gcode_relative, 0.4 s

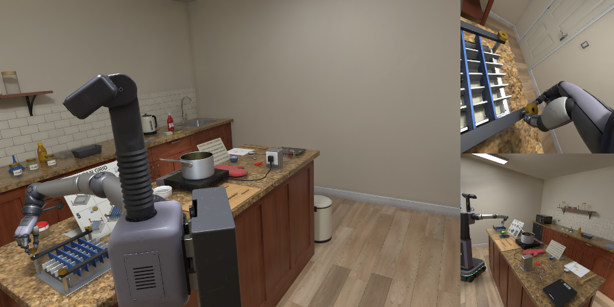R 525 -384 106, 2 1 -100, 20 98 1, 10, tips 13 24 104, 13 54 105, 5 38 53, -8 36 47. Base. Camera -100 666 657, -8 -96 -26, -99 11 -8

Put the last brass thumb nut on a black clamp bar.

G91 G1 X-0.7 Y-0.3 Z-5.8 A0.0 B0.0 C0.0 S0.0
